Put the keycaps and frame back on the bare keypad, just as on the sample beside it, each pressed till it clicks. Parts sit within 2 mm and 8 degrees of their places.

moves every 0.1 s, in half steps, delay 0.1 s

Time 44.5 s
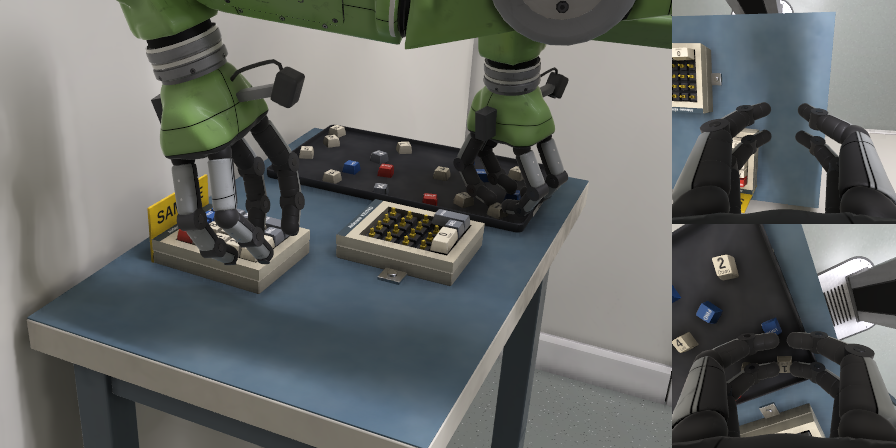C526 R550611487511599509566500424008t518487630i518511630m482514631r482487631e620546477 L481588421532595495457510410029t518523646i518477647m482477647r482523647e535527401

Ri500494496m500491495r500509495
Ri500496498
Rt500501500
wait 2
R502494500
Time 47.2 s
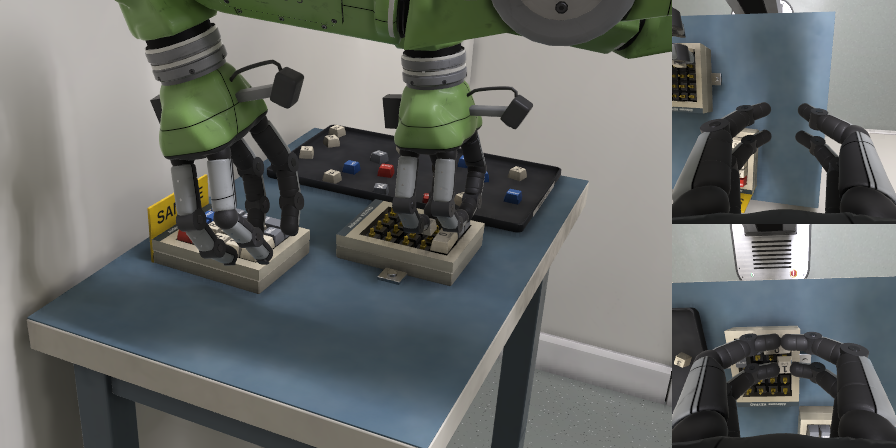C526 R526601451513599494455500411000t518490628i518505626m482514631r482487630e593547471 L481588421532595495457510410029t518523646i518477647m482477647r482523647e535527401

R503500503
hold
hold
R502498500
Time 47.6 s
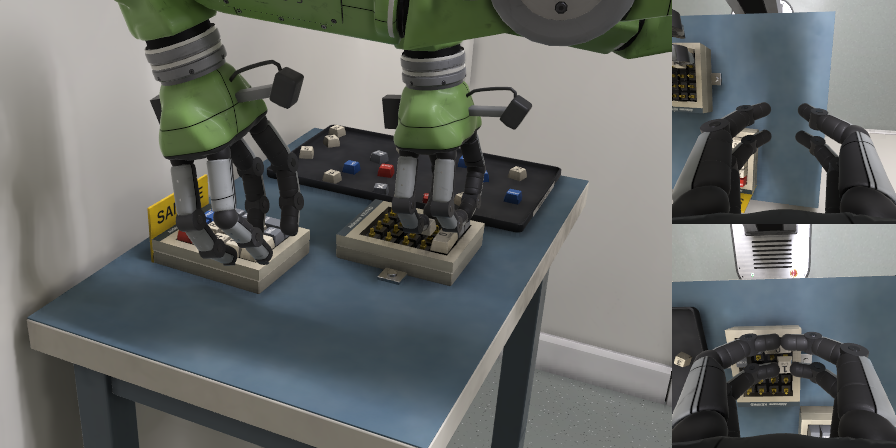C526 R526601451513599493455500411000t518490628i518505626m482514631r482487630e593547471 L481588421532595495457510410029t518523646i518477647m482477647r482523647e535527401

R502500500
R502504500
R502510500
R502512500
R502512500
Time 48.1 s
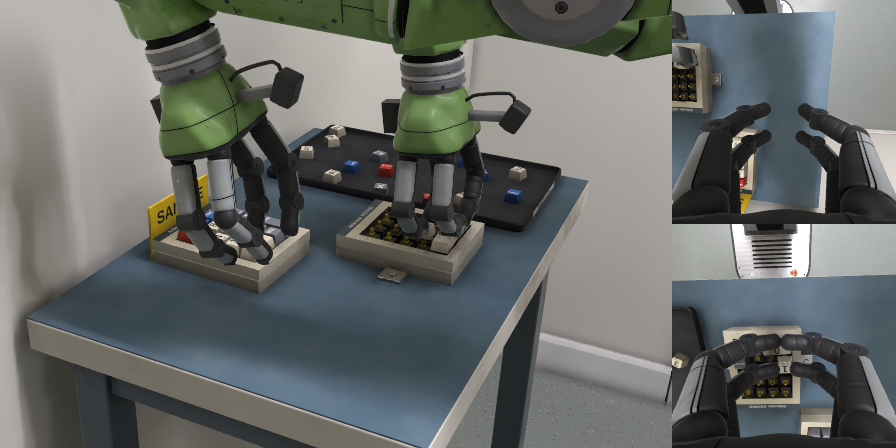C526 R526603451513599493455500411000t518490628i518505626m482514631r482487630e593547471 L481589421532595495457510410029t518523646i518477647m482477647r482523647e535527401

R502508502
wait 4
R502498500
hold
R502496500
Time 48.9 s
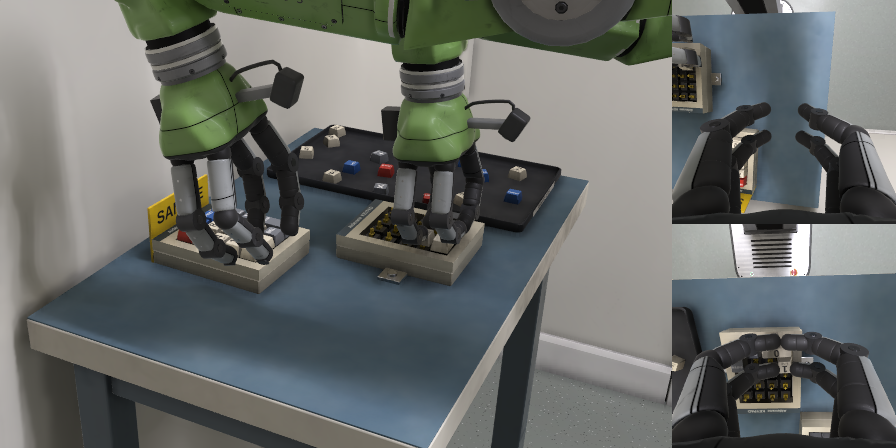C526 R526604451513599494455500411000t518490628i518505626m482514631r482487630e593548471 L481588421532595495457510410029t518523646i518477647m482477647r482523647e535527401

hold
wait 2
R504502501t500499500i500501501m500493496r500507496
Rt500496501i500507502m500498498r500502498
R502502502t500492503i500513504m500504500r500495500
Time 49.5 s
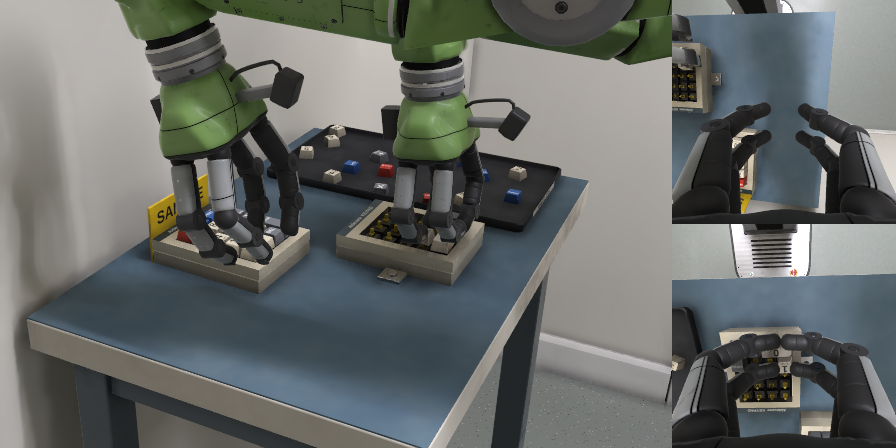C526 R526604451513599494455500411000t518490628i518505627m482514631r482487630e593548471 L481588421532595495457510410029t518523646i518477647m482477647r482523647e535527401

R502500500t500491502i500514503m500506500r500493500
R502498500m500507501r500492501
R502496502i500505501m500504500r500495500
R509488510500502500500r500498500
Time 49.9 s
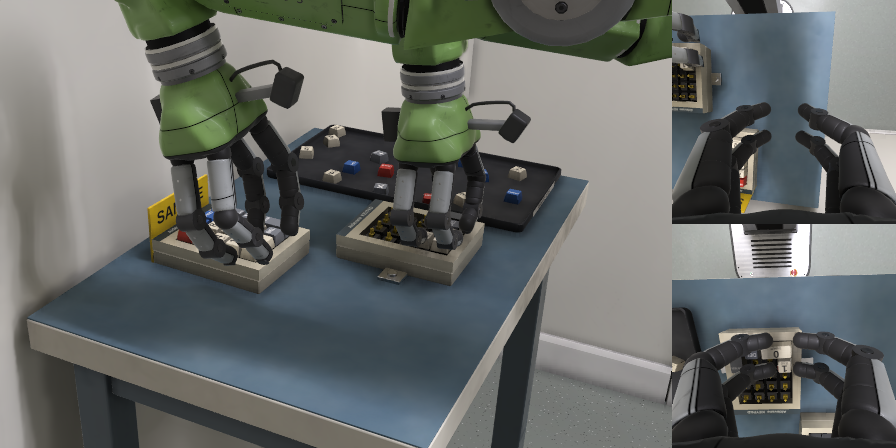C526 R526604451513599494455500411022t518481630i518519630m482519631r482481631e593548471 L481589421532595495457510410029t518523646i518477647m482477647r482523647e535527401

R517482523
R528480543500504500500
R539484561500508500500
R551488579500510500500
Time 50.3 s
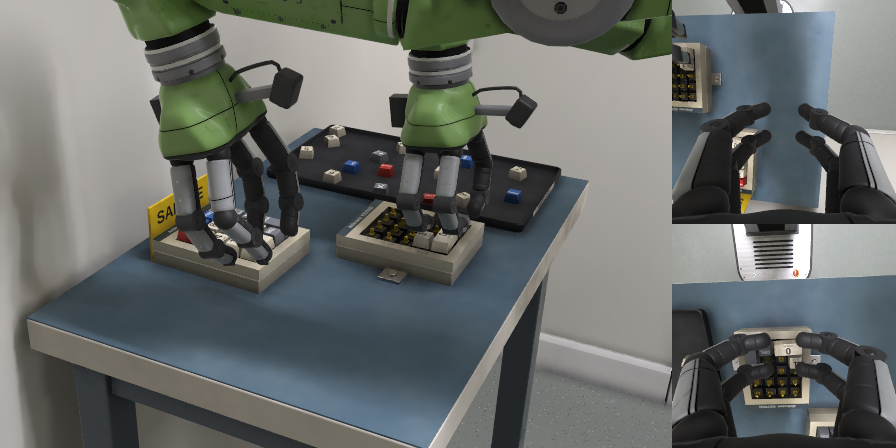C526 R530601457513599493453500412024t518480630i518520630m482520630r482480630e599548474 L481589421532595496457511410029t518523646i518477647m482477647r482523647e535527401

R557492589500510500500
R561496595500510498500
R561498597502510498500
R561502597502510500500e551490507 Le498502500
